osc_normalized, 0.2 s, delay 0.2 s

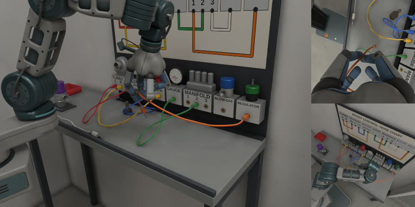R 496 -138 160, -5 31 -95, 91 -37 -17, 15, tips 0 -13 159, 1 0 152, 0 20 124, -21 0 124. Base. Camera 61 -771 431, 57 74 -36, 78 -63 -5

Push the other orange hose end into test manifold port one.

[-0.049, 0.076, -0.065, 0.006, 0.002, 0.121, 1.00, 0.000, 0.000, 0.000, 0.000, 0.000, 0.000, 0.000, 0.000, 0.000, 0.000, 0.000, 0.000, 0.000, 0.000, 0.000]
